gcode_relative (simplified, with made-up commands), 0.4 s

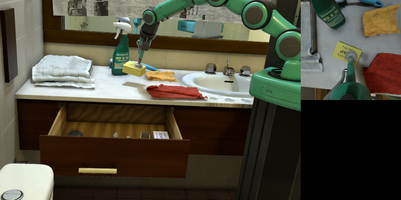R 25 -675 248, -16 -36 -92, -69 71 -16, 0. Camera 1223 302 632, -76 -56 -33, -61 79 7

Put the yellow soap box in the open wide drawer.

G91 G1 X-0.7 Y-3.0 Z-0.8
